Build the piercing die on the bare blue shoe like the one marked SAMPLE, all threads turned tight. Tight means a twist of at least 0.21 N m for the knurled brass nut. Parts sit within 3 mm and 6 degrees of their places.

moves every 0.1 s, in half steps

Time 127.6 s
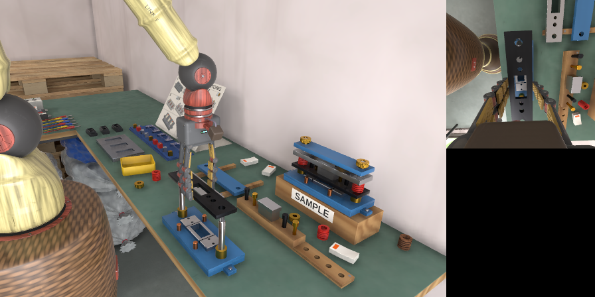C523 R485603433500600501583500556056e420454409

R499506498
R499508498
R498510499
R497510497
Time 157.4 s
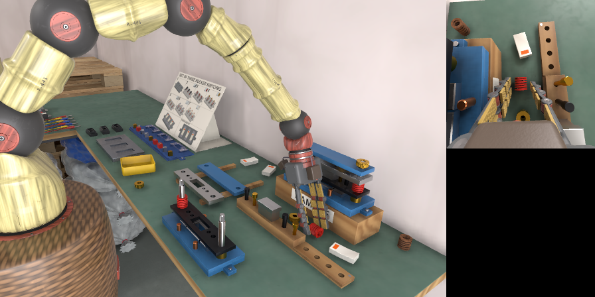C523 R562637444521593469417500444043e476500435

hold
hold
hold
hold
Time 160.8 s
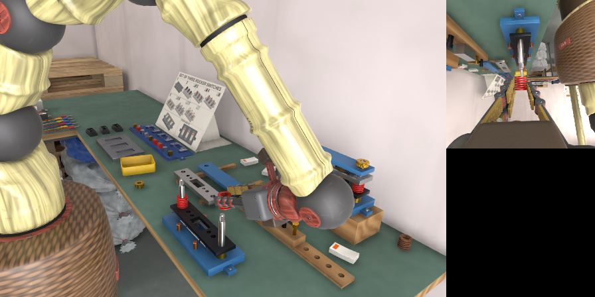C523 R502598410450541576417501445027e472488376

R491500498508500506500
hold
hold
hold
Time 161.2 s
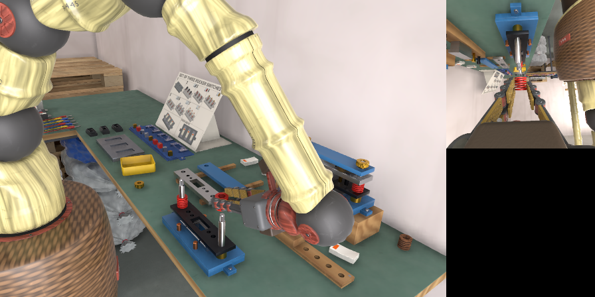C523 R501598409449537577417500445027e473490375

hold
hold
R497500505
hold
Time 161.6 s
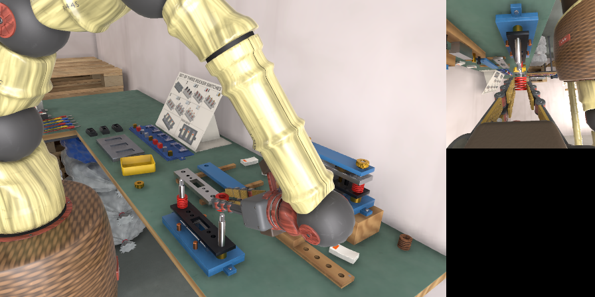C523 R501598409449537577417500445027e473490375

hold
hold
hold
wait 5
R499502502
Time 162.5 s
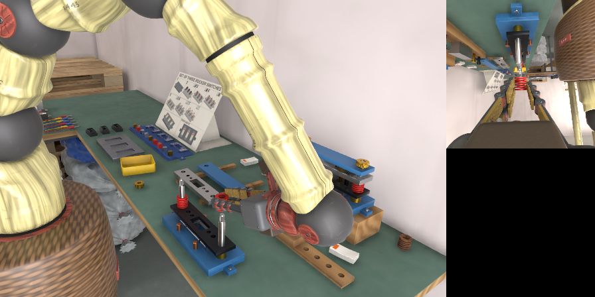C523 R501598410449537577417500445027e473490375

R499508504
R497512505
R497514505
R497512505
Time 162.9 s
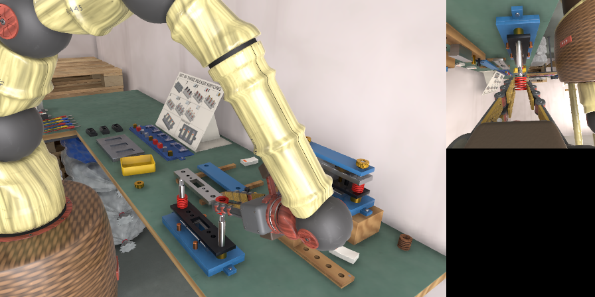C523 R501601410449537577417500445027e475492375

R497510503
R498510501
R498510501
R498512501
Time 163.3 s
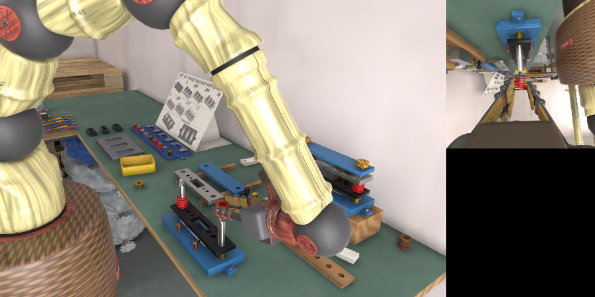C523 R501604410449537577417500445027e476494375

R497510503
hold
hold
hold
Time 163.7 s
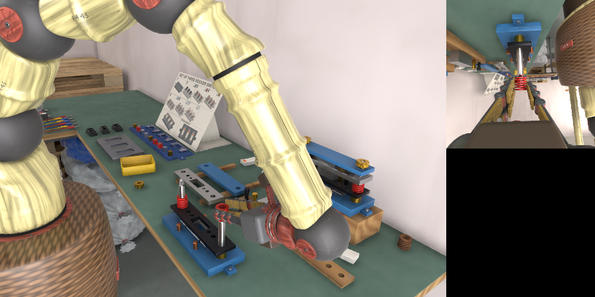C523 R501606411449537577417500445027e476495375

R498498501
R498500501
R498506501
R496512501
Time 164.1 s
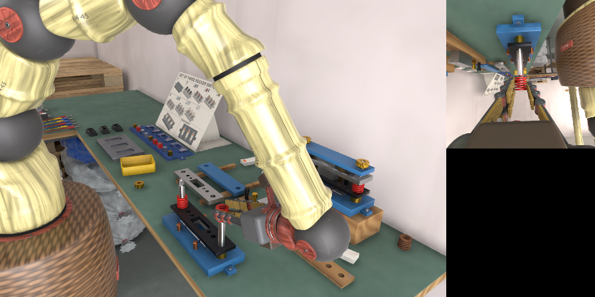C523 R501606410449537577417500445027e477495375

R496516501
R496518501
R497532505
R497542503
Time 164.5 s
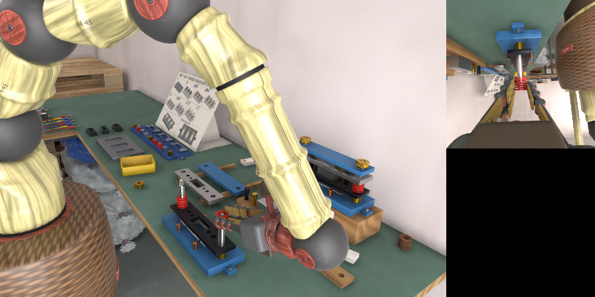C523 R501611410449537577417500445027e479499374

R497550503
R497548503
R497536503
R497520503
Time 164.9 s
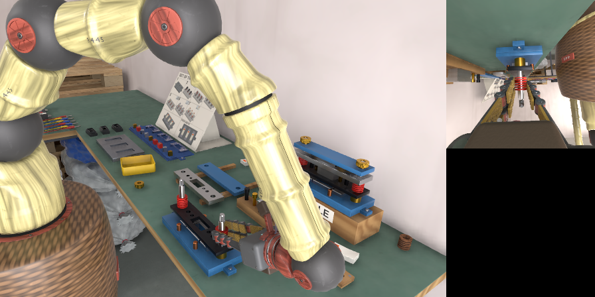C523 R501621410448537577417500445027e482506373

R497512505
R497510505
R497508505
hold
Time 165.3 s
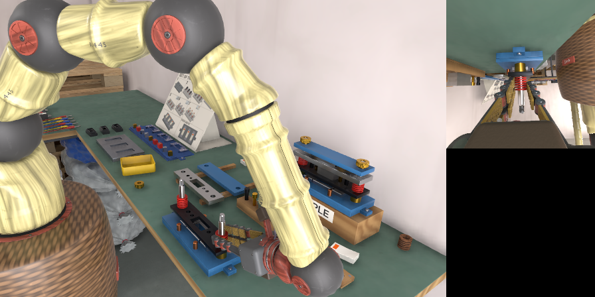C523 R501623410449537577417500445027e483508373

hold
R497500503498500501516
hold
hold
hold
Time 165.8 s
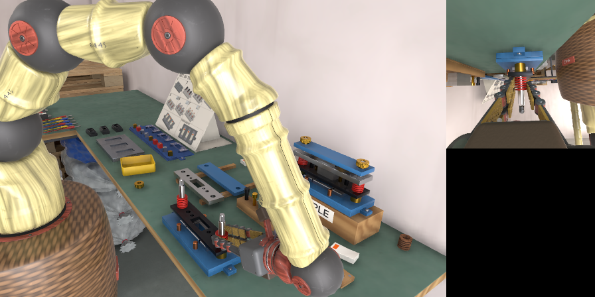C523 R501623410448537577417500444028e483508373

hold
hold
hold
R499498502
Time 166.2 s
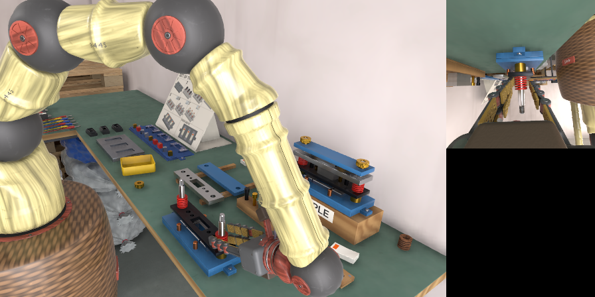C523 R501623410449537577417500445042e483508373

hold
hold
hold
R505492490
R512486478
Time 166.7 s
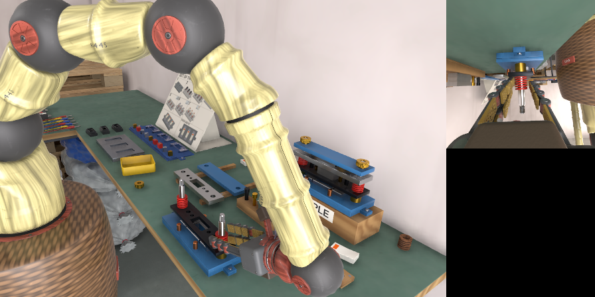C523 R502623410448537577417500445043e483508373

R520482467
R519478465498500499500
R514472475489500491500
R505464488477500484500
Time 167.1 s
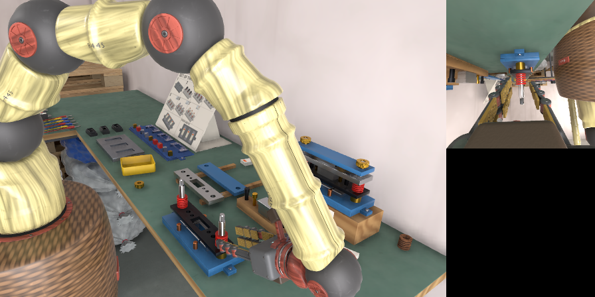C523 R506620403449540576417500445043e482506370

R499460498469500480500
R499460498467500478500
R503462495469500478500
R503464495469498478500
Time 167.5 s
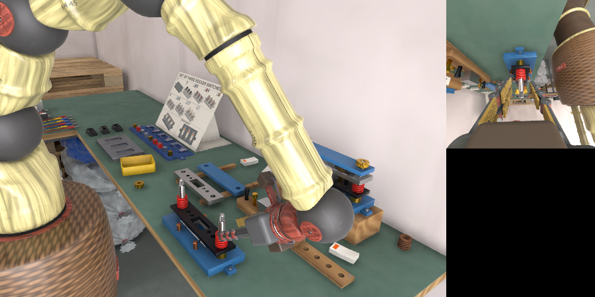C523 R506612402457563565417500445043e471488377

R501466496469498480500
R499466498469500480500
R500468500469500480500
R499468502469500480500
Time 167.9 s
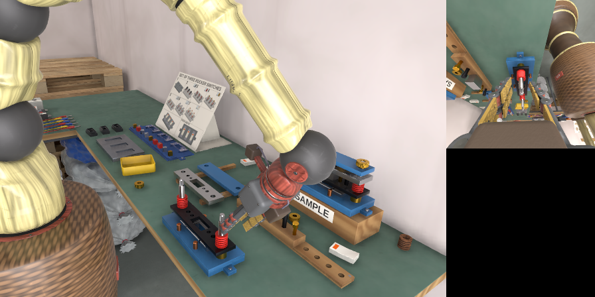C523 R507606402468581549417500445043e459474385

R497470503469500480500
R495472506469500478500
R494474508469500478500
R492476509467500480500
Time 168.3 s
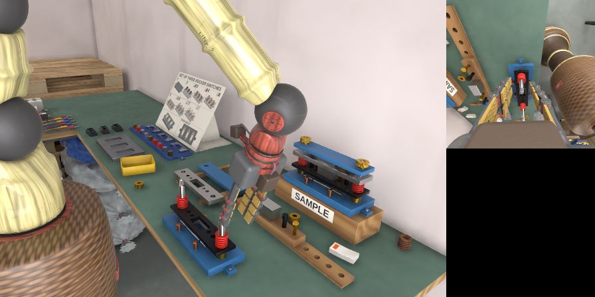C523 R507601402481593530417501445043e444464393

R491478511467500480500
R489480514469500480500
R488484516469500480500
R486488517472500481500
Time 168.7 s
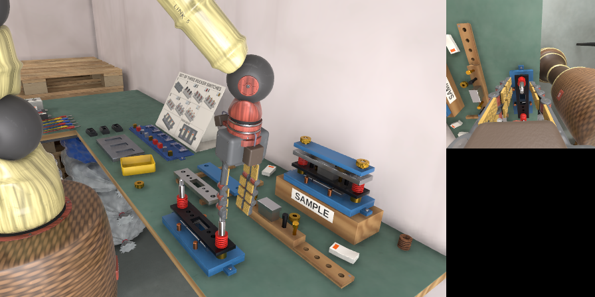C523 R505598405495600508417500445043e431458400

R491492511482500487500
hold
hold
hold
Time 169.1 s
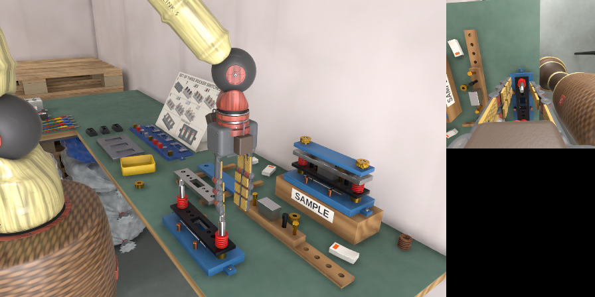C523 R504597407501600500417501445043e427456402

hold
hold
R495494497
hold
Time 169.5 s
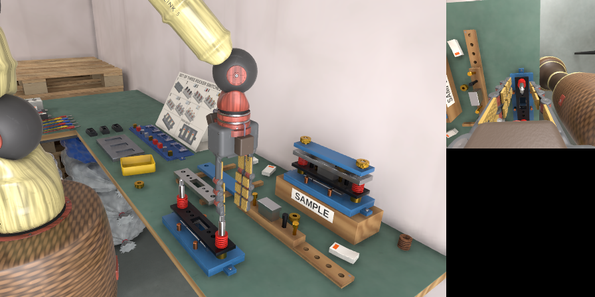C523 R504597406500600500417501444043e427456402

hold
hold
R495482510500500500527
R490468524
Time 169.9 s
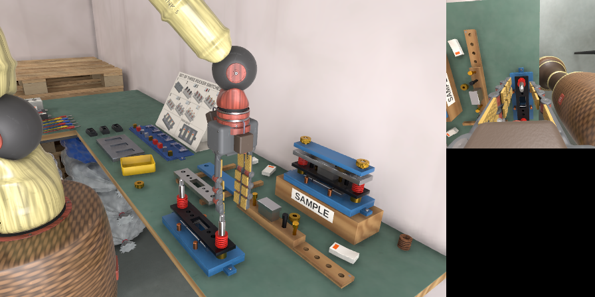C523 R504595407500600500417501445043e426456402

R483466555
R473478587
R469494607
R470508613
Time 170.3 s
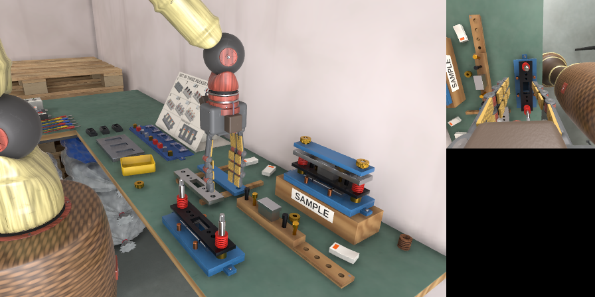C523 R498592425501600499417500445059e421454406

R470518613
R470520613
R468524611
R468524611
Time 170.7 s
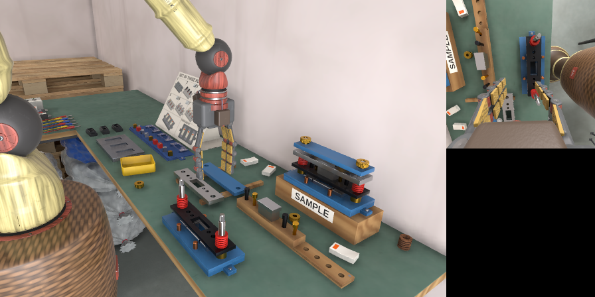C523 R493597448501600499417500445070e423456413

R467526610
R469526609
R469528609
R469532609
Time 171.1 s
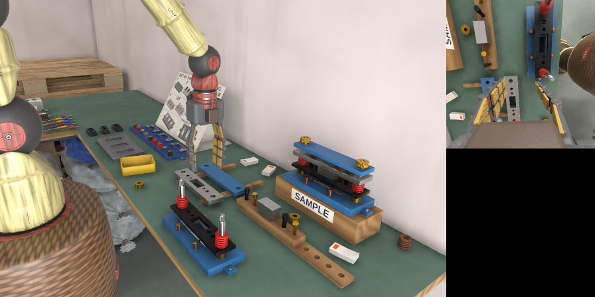C523 R486603470501600499417500444070e426459423

R471536608
R473542606
R473550600
R474560591
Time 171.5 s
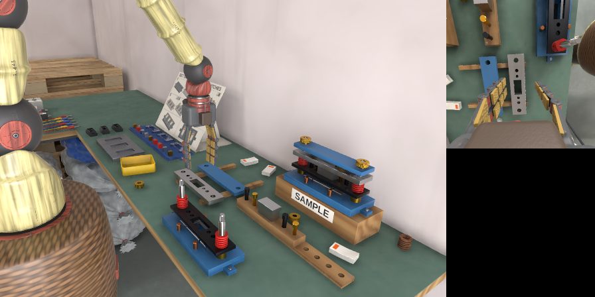C523 R481612491501600499417500444070e431465437

R480568573
R485570550
R493558525
R496540507
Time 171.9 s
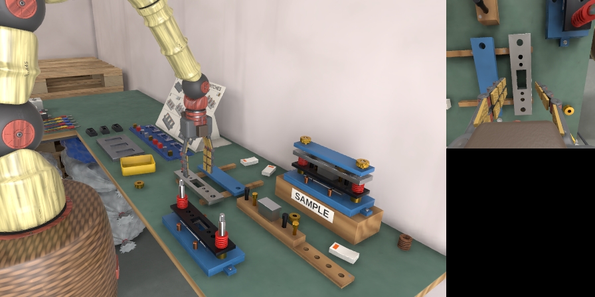C523 R478625501500600499417500444070e435474449

R498518499
R499504496
hold
hold
hold
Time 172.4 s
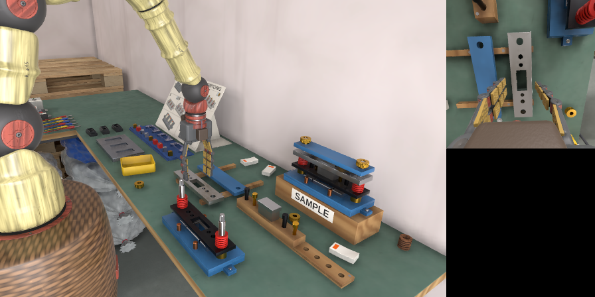C523 R478627501501600500417500444070e436475450

hold
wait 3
R500514492
R500530487
R499540488
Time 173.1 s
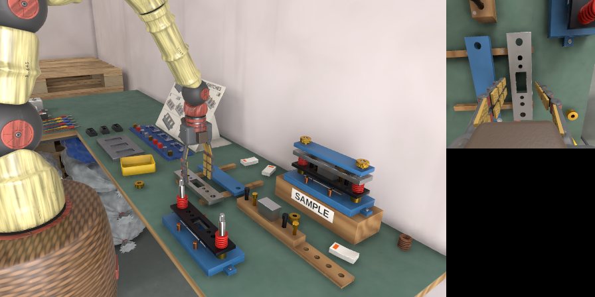C523 R478631499500600500417500445070e437477451

R501532496
R497518497
R497506497
hold
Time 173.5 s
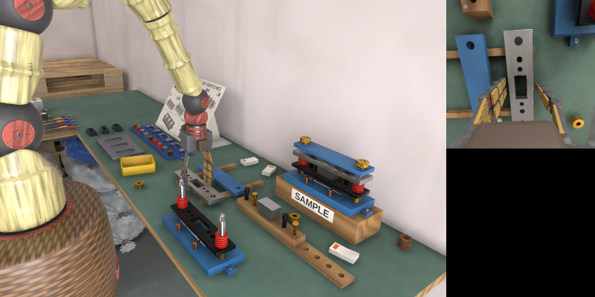C523 R478636499500600500417500445070e439480452

R499496496500498500474
hold
R499496498
hold
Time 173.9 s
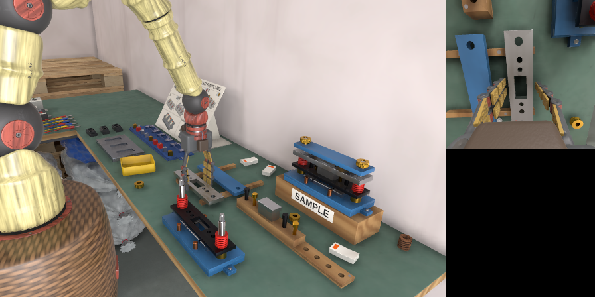C523 R478636499500600500417500444070e439480453

hold
hold
hold
hold
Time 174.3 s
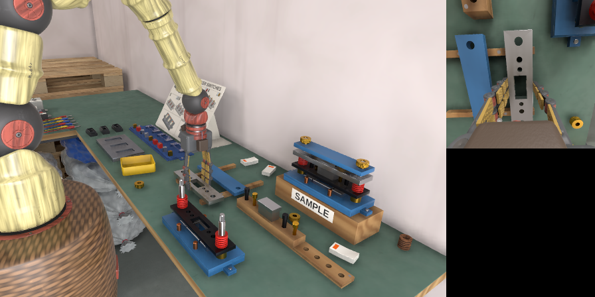C523 R478635499500600500417500444056e439480453

hold
hold
R499476498
R498450494
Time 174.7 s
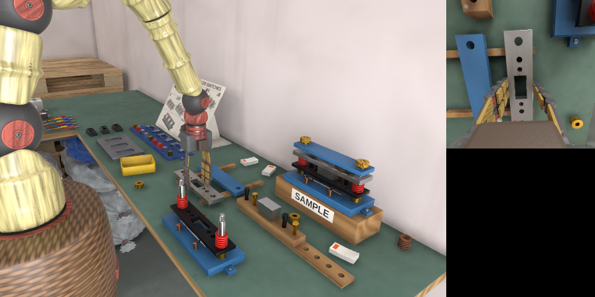C523 R478635499500600499417500444056e439479452

R502412487
R502380472
R502374451
R505386432
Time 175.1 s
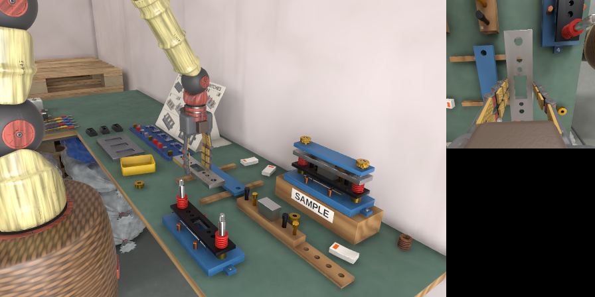C523 R479616494501600500417501444056e432468441

R508410412
R511424401
R510440391
R511450386
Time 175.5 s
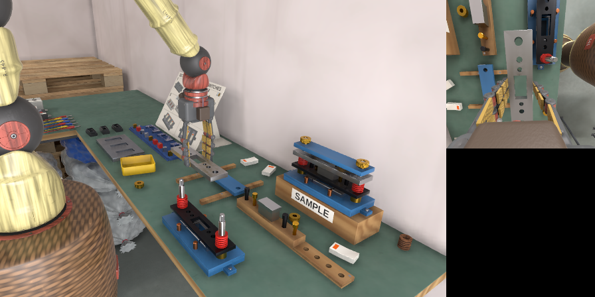C523 R481602475500600501417501444056e424459425

R509460383
R511466380
R510474378
R511480380
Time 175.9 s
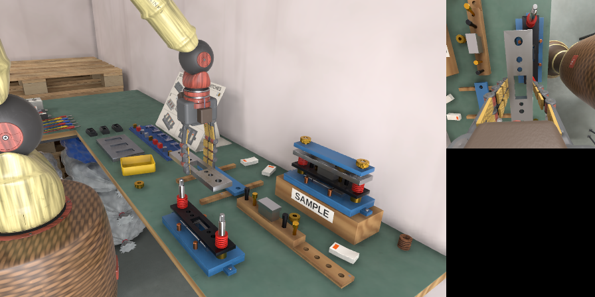C523 R483597452500600501417501444056e417455413

R510494391
R509506410
R505518444
R503520474
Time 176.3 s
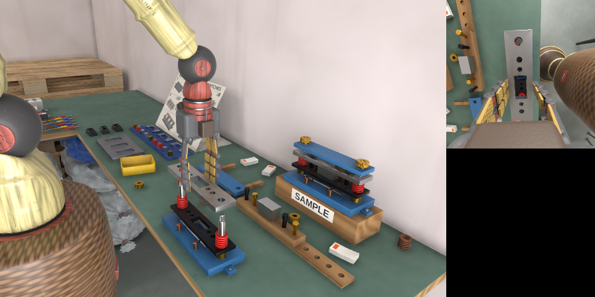C523 R485600434500600501417501444056e417454408

R500512494
Re502514501
Re498512499
hold
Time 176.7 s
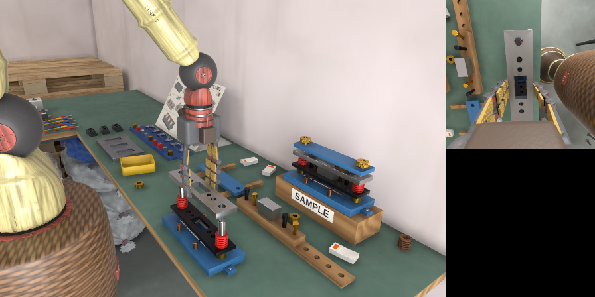C523 R485603434500600500417500444056e418456409

hold
R499494496
R499500496
R499504496
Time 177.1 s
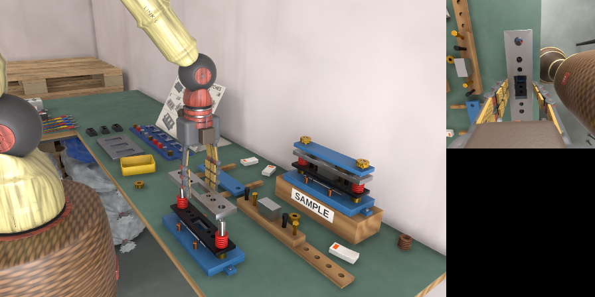C523 R485603433500600500417500444056e418456409

R499504498
R498506499
R497508497
R497508497
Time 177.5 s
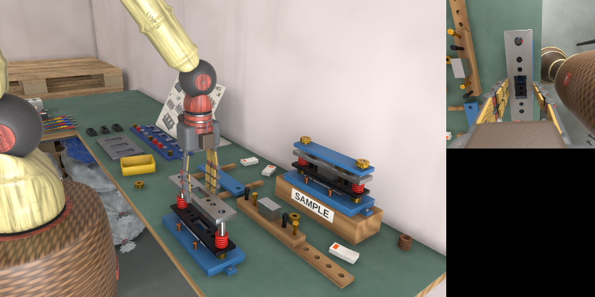C523 R485607433500600500417500444056e421457410

R499506498
R499508498
R499512498
R499524496
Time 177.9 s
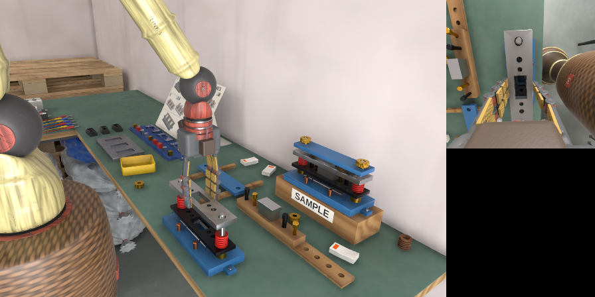C523 R485610433501600500417500444056e423459411

R497534497
R497530497e530522510
R497516497e521516506
R497502497e513510502
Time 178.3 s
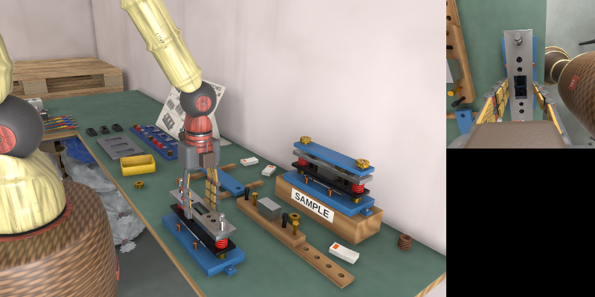C523 R485618433500600500417500444056e428462412

Re507508502
hold
hold
R497500497500500500510
R497498497500500500508
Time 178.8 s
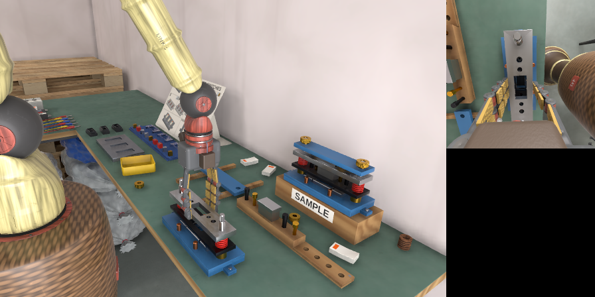C523 R485618433500600500417500444056e429462413

hold
hold
R499498498
hold
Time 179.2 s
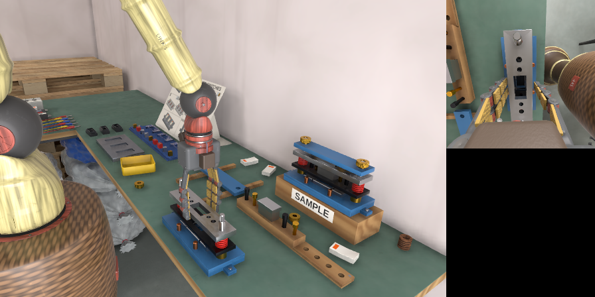C523 R485618433500600500417500444064e429462413

hold
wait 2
R497478497
R500458500502500499469
R509436508
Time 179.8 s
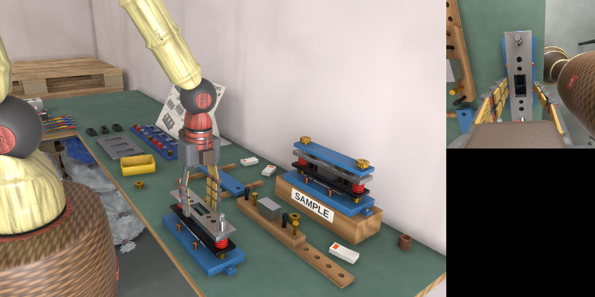C523 R485614433500600500417500444064e426460412

R516430520500500500500
R536444544
R552468564
R564492577
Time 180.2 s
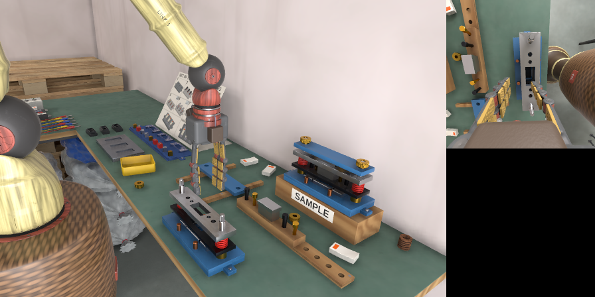C523 R491604441501600500417500444047e425458413

R568504582
R568508582
R566508583
R565514581
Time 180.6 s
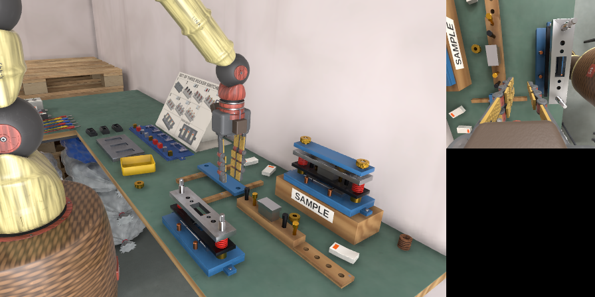C523 R506606459500600499417499444033e438464423

R562522578
R554532565
R541538548
R522536525
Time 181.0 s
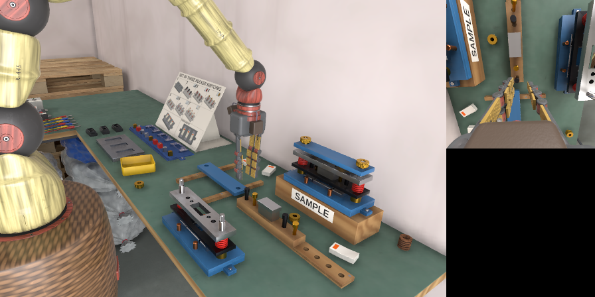C523 R517612473499600499417499444033e449473433

R509528508
R498514499
R497504497
hold
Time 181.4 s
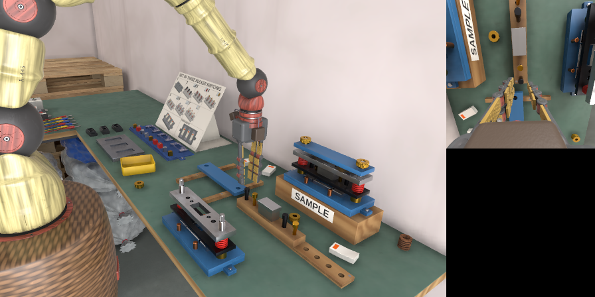C523 R518616474500600500417500444033e451475434

hold
hold
hold
hold
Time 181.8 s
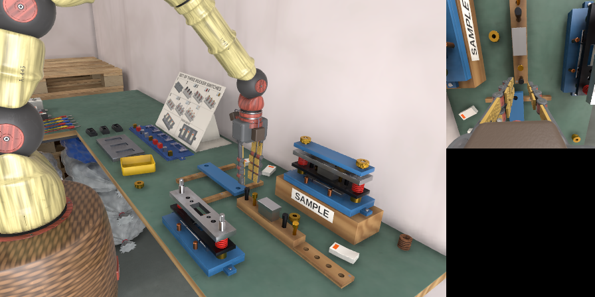C523 R518617475500600500417500444033e452475434

hold
hold
R499514496500502500500
R496530495
R496538495
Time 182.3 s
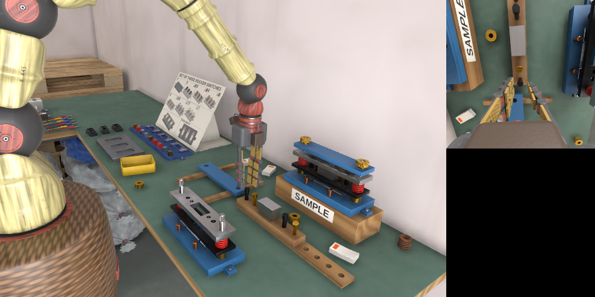C523 R518621474500600500417500445033e453477435

R499528496
R499514496
hold
R499496498
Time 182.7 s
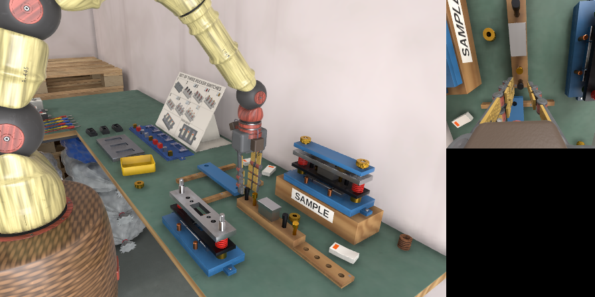C523 R518624474500600500417500445033e454479436

R497496497500500500467
hold
hold
hold
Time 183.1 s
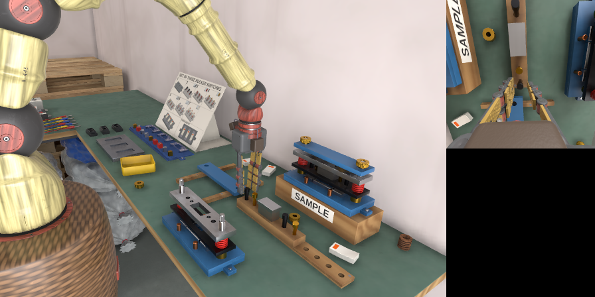C523 R518624474500600500417500445033e454479436

R499498498
hold
hold
hold
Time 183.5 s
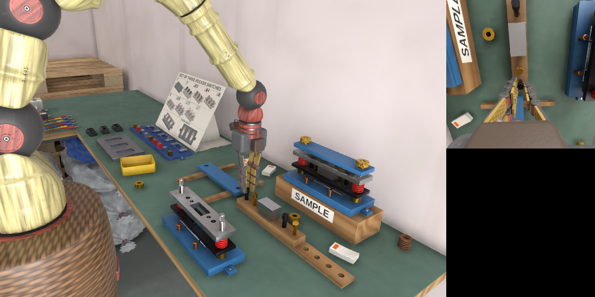C523 R518624474500600500417500445014e455479436

hold
hold
hold
hold
R499474498
